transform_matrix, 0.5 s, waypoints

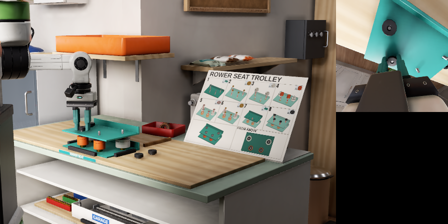R 675 -174 89, 0 0 -100, -20 -98 0, 27. Base. Camera -1092 -309 449, 98 -9 -17, -9 -100 0
matrix: 0.980 -0.199 0.001 0.675 -0.199 -0.980 0.002 -0.174 0.001 -0.003 -1.000 0.089; gripper: 0.027
base: 0.000 0.000 0.000

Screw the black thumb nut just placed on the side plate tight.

matrix: 0.225 -0.974 0.002 0.675 -0.974 -0.225 0.000 -0.175 0.001 -0.002 -1.000 0.090; gripper: 0.016
base: 0.000 0.000 0.001
